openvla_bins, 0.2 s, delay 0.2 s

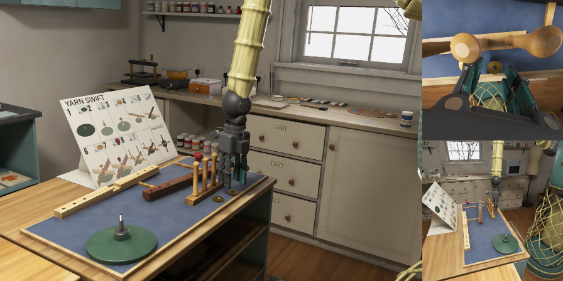R 64 115 1252, -4 96 28, 80 -14 59, 47. Base. Camera 525, 4 -96 -28

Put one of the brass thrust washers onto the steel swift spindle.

128 128 128 128 128 128 106 128 128 128
